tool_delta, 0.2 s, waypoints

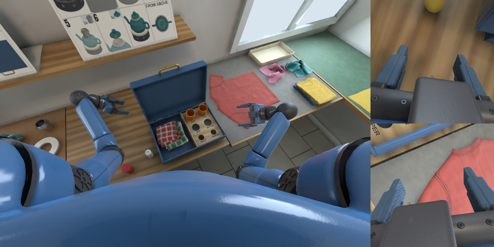R 312 654 381, -52 78 35, -8 -45 89, 93. L -368 674 451, 53 79 31, 51 -1 -86, 72. Base. Head 0 63. Camera 783, 0 89 45, 100 0 0

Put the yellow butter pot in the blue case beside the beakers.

R499499500 L517471519483500523500 B500500500
